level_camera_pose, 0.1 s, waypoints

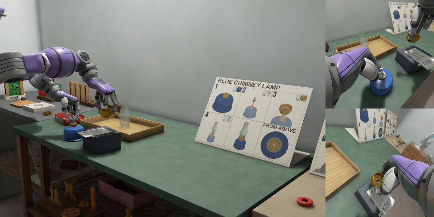R -225 330 1400, 2 100 2, 90 -1 -44, 44, tips 15 15 124, 23 74 125, 6 75 125, -11 43 56. L -387 392 1508, 25 85 -47, -87 -1 -49, 0, tips 16 -36 124, 16 -56 125, 7 -45 63, -10 -43 56. Base. Camera 482, 0 22 97, 100 0 0
R444583600502600502590499456044t500500500i500500500m500500500r500500500 L403598627525585453413499451000t500500500i500500500m500500500r500500500 B500500500

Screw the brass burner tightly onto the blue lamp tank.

R444583600502600502590499456029t500513498i499493499m500492498 Lt500501500 B500499500
